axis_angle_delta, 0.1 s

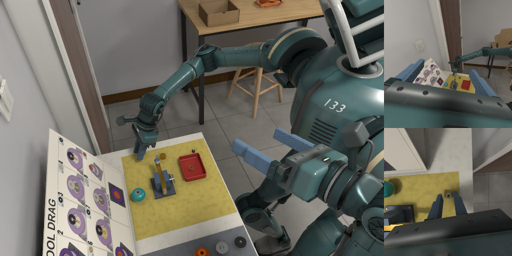R 564 -261 29, 34 5 -94, 15 -99 0, 25. L 368 173 461, 42 -90 -11, -86 -35 -38, 110. Base. Camera 577 486 841, -19 -69 -69, -96 29 -2

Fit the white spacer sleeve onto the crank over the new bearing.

right position: 0.0 0.0 -1.3
left position: 0.0 0.0 0.0
base: 0.0 0.0 0.0
